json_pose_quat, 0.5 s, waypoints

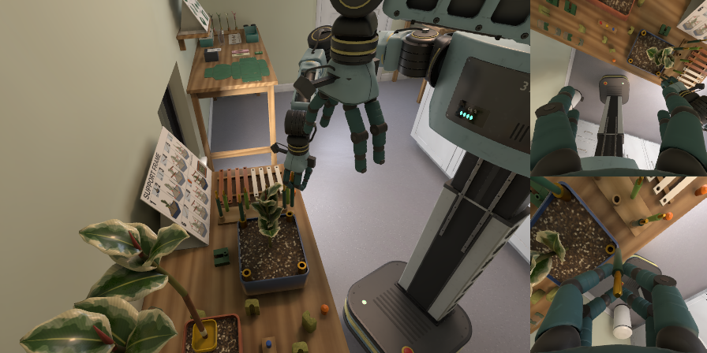R 394 -312 227, 0 0 -100, -89 -46 0, 8, tips 18 -13 130, 19 11 131, -19 5 128, -19 -5 128. L 485 -61 564, 0 0 -100, 0 -100 0, 112, tips 19 66 131, 19 -66 131, -19 -66 131, -19 66 131. Base. Camera 779 233 834, -34 -68 -65, -87 49 -6
{"right": {"position": [0.394, -0.312, 0.227], "rotation": [0.001, 0.854, -0.521, 0.001], "gripper": 0.008, "thumb": [0.018, -0.013, 0.130], "index": [0.019, 0.011, 0.131], "middle": [-0.019, 0.005, 0.128], "ring": [-0.019, -0.005, 0.128]}, "left": {"position": [0.485, -0.061, 0.564], "rotation": [0.001, -1.000, 0.000, 0.001], "gripper": 0.112, "thumb": [0.019, 0.066, 0.131], "index": [0.019, -0.066, 0.131], "middle": [-0.019, -0.066, 0.131], "ring": [-0.019, 0.066, 0.131]}, "base": [0.000, 0.000, 0.000]}

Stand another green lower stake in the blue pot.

{"right": {"position": [0.410, -0.300, 0.214], "gripper": 0.000, "thumb": [0.018, 0.003, 0.123], "index": [0.019, -0.013, 0.118], "middle": [-0.019, -0.011, 0.119], "ring": [-0.019, 0.010, 0.119]}, "left": {"rotation": [0.001, -1.000, 0.000, 0.000]}}
